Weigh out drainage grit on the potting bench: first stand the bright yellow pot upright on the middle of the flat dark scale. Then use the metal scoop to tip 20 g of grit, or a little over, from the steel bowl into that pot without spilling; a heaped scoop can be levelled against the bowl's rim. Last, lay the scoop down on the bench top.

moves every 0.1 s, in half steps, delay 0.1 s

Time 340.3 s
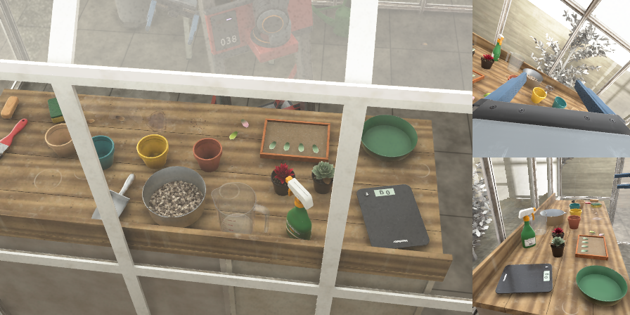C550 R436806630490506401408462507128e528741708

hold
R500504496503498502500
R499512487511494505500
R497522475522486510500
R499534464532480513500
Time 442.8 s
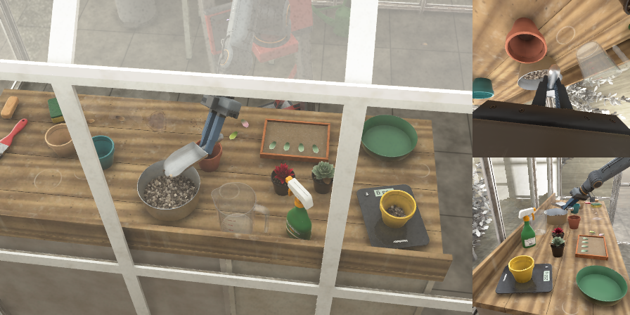C550 R462847544464572440563472428018e510745675

hold
R500498500
hold
hold
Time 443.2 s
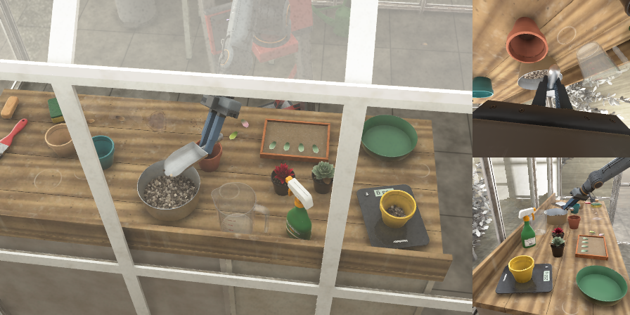C550 R462847544464571440564472428018e510745675

R502492497503506495500
R504486493506512487500
R506480487511518479500
R504476483514522471500
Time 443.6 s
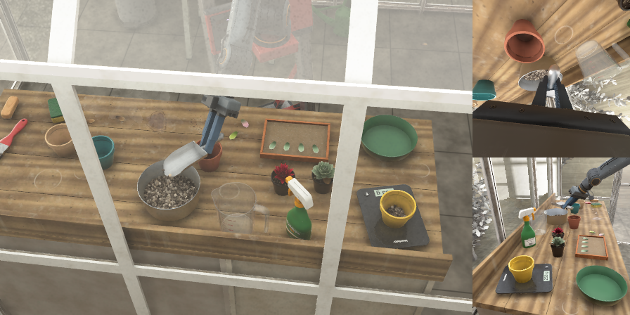C550 R462845543465575445558471424018e510746674

R502472478514526464500
R497466475513530458500
R491466470512532455500
R482470472509530453500
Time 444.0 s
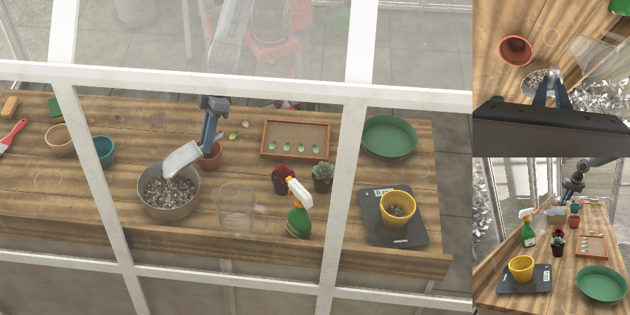C550 R463839538479589460531467411018e507749666

R475472477504530453500
R468474479502530453500
R463478483500530452500
R455482488495530452500
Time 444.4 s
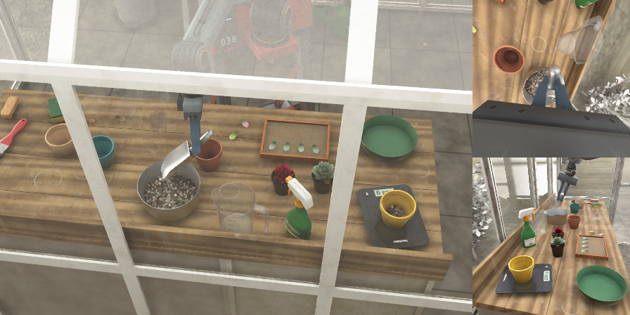C550 R458833533503594465498465406018e498756655

R450484496493528452500
R447488501490528453500
R445498505487528454500
R442508508490526453500
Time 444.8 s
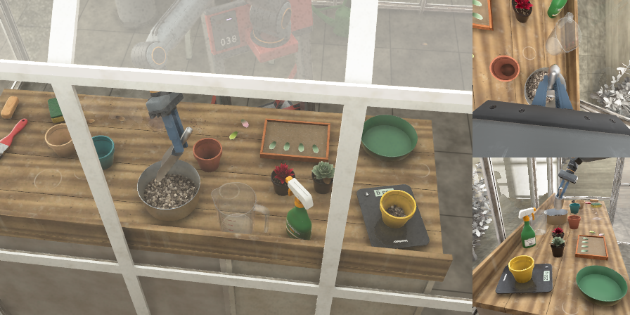C550 R448830532525588459470467411018e485763651

R440524504497524453500
R444540495504518457500
R466550490506512468500
R492550490505508482500
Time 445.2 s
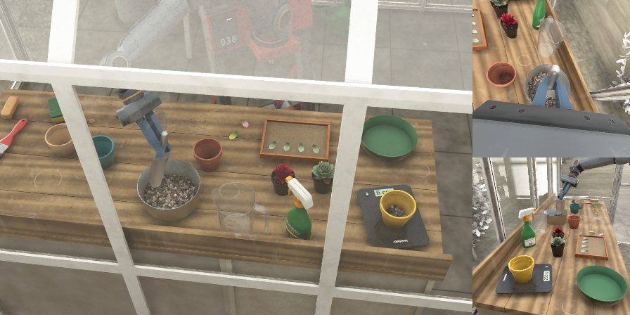C550 R435836532546574451444481419018e471772649

R519538489501504491500
R533528486499502494500
R547514483498500496500
R551504480497498493500
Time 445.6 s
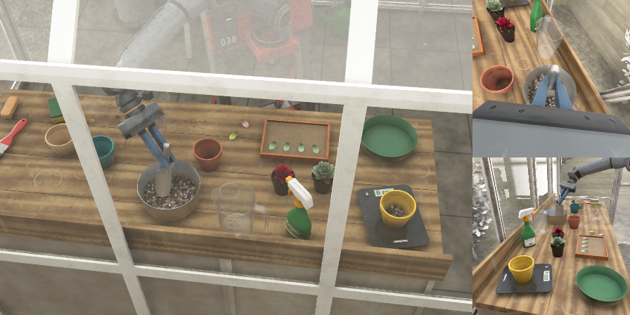C550 R438843530550571450440486421018e468776645

R548498481497498491500
R538494486495498485500
R508478498489498476500
R480468509487496468500
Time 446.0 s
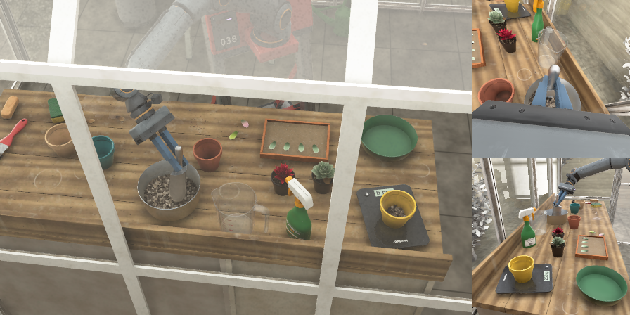C550 R448842526557564448440488421018e471775644

R477474509491496477500
hold
R500498500498500499500
hold
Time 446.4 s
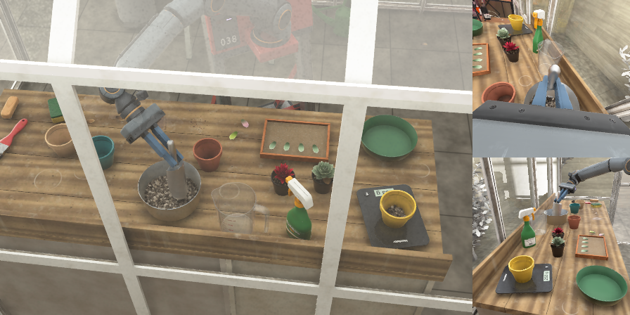C550 R445838527565553446440492420018e465780644

R499500502
hold
R480494509495498485500
R456488517488496466500
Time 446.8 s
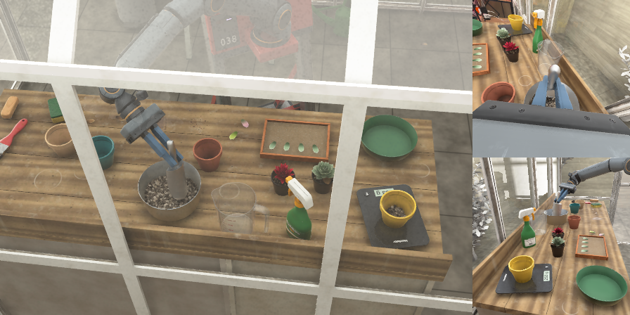C550 R445838527565553446440492420018e465780644

R433494523480496454500
R431500527478496450500
R443500525482496465500
R469488518490498489500
